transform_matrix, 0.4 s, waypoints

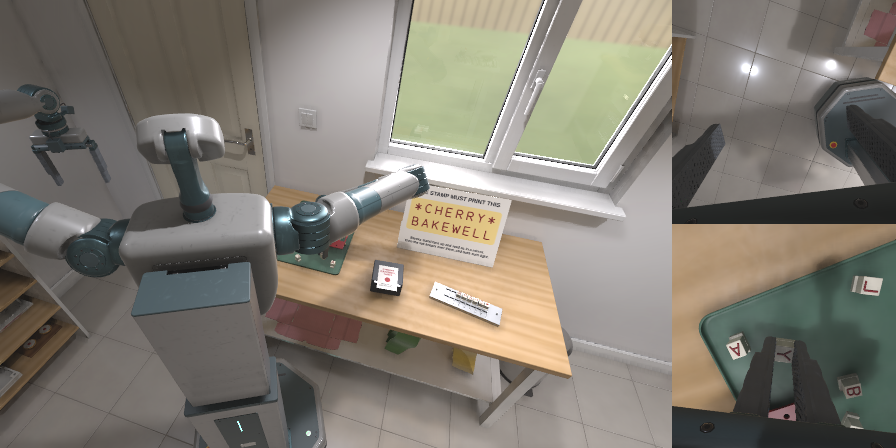R 415 -331 50, 0 0 -100, 83 56 0, 18. L 475 440 456, 0 0 -100, 0 -100 0, 128. Base. Camera -543 -174 1112, 72 -16 -67, -18 -98 4
right matrix: -0.560 0.828 0.004 0.415 0.828 0.560 0.000 -0.331 -0.002 0.003 -1.000 0.050; gripper: 0.018
left matrix: 1.000 0.001 -0.002 0.475 0.001 -1.000 -0.001 0.440 -0.002 0.001 -1.000 0.456; gripper: 0.128
base: 0.000 0.000 0.000

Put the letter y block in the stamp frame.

right matrix: -0.312 0.950 -0.001 0.356 0.950 0.312 0.001 -0.451 0.001 -0.001 -1.000 0.123; gripper: 0.000
left matrix: 1.000 0.001 -0.001 0.474 0.001 -1.000 -0.001 0.440 -0.001 0.001 -1.000 0.457
